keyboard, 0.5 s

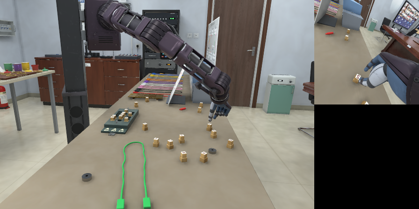R 233 300 843, -21 95 21, 70 0 72, 12, tips 13 22 105, 13 56 105, 5 37 62, -8 34 56, -17 33 50. Base. Camera 359, 0 28 96, 100 -1 0

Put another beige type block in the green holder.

> a6 f22 w6 e1 x1
